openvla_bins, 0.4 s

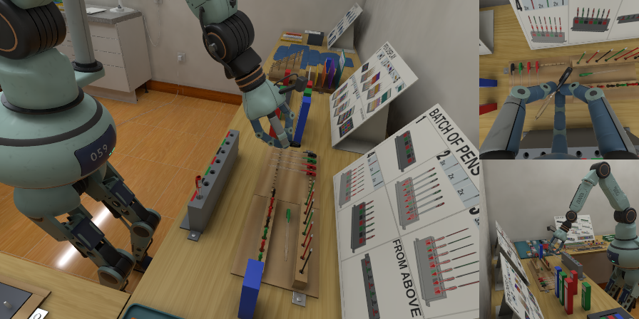R 102 -41 589, 49 75 44, -69 64 -34, 5, tips 0 -13 145, 7 6 144, -7 6 144. Base. Camera 1270, 6 -78 -62

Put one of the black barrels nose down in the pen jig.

76 120 95 67 199 135 0 128 128 128 128 128 128 128 128 128 128 128 128
